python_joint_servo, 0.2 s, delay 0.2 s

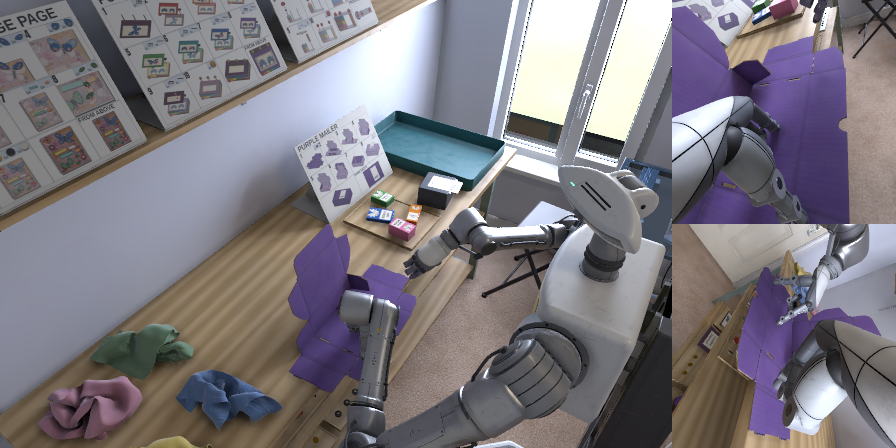R joints 8 53 -29 135 46 -51 -32, 515 -203 66, 51 3 -86, 17 98 14, 0, tips 23 48 87, 19 51 134, 7 47 80, -10 43 72. L joints 31 30 -45 119 43 -82 19, 524 53 21, -15 5 -99, -63 77 13, 75, tips 9 10 133, 16 -115 133, 7 -47 80, -10 -43 71. Torso joints 718. Base. Camera 36 859 1172, 46 -64 -62, -82 -58 -1
right.servo_j([0.144, 0.924, -0.507, 2.361, 0.805, -0.891, -0.555])
right.gripper.move(0.000)
right.move_thumb(0.023, 0.048, 0.087)
right.move_index(0.019, 0.051, 0.134)
right.move_middle(0.007, 0.047, 0.080)
right.move_ring(-0.010, 0.043, 0.072)
left.servo_j([0.549, 0.532, -0.790, 2.075, 0.753, -1.429, 0.324])
left.gripper.move(0.075)
left.move_thumb(0.009, 0.010, 0.133)
left.move_index(0.016, -0.115, 0.133)
left.move_middle(0.007, -0.047, 0.080)
left.move_ring(-0.010, -0.043, 0.071)
torso.move(0.718)
base.move(0.000, 0.000, 0.000)

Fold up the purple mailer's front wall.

right.servo_j([0.380, 0.798, -0.504, 2.170, 0.850, -1.196, -0.178])
right.move_thumb(0.022, 0.048, 0.087)
right.move_index(0.019, 0.052, 0.135)
right.move_middle(0.007, 0.047, 0.081)
left.servo_j([0.560, 0.525, -0.807, 2.051, 0.770, -1.449, 0.319])
left.gripper.move(0.074)
left.move_index(0.021, -0.117, 0.132)
left.move_middle(0.006, -0.047, 0.080)
